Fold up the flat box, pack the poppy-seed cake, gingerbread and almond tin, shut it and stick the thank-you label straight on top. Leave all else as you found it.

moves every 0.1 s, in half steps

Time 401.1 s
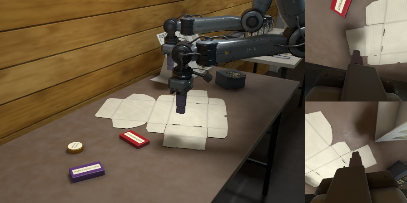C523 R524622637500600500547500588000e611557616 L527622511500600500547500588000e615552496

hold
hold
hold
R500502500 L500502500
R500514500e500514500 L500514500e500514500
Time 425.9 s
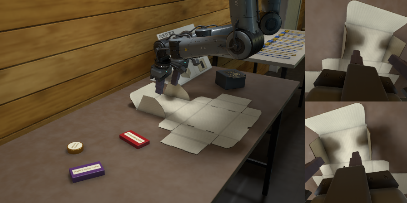C523 R529630605479598500555512583000e629558606 L511630578492598520555488583000e578556504

B445501508
B446500508
B453500507
B465501506
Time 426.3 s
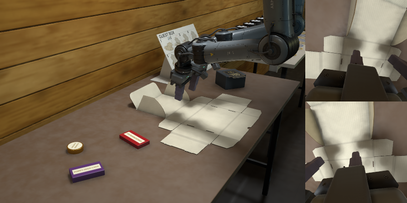C523 R548631590479598499553512584000e647558594 L531631562492598519553488584000e598556491

B480501504
hold
hold
hold
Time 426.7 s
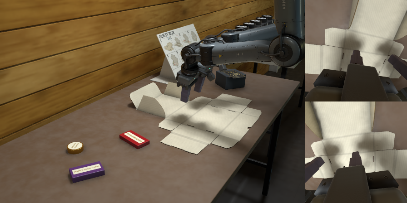C523 R551630587479598499552512584000e651558591 L534630559491598520552488584000e603556487

hold
hold
hold
hold
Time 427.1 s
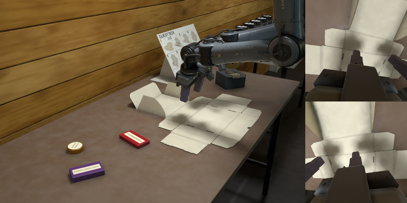C523 R551630587479598499552512584000e651558591 L534630559491598519552488584000e603556488

hold
R482502535500502493540 L539516487493502497540
R465502572499502484540 L578530475488504496540
R459502585500502481540 L591536469485504495540
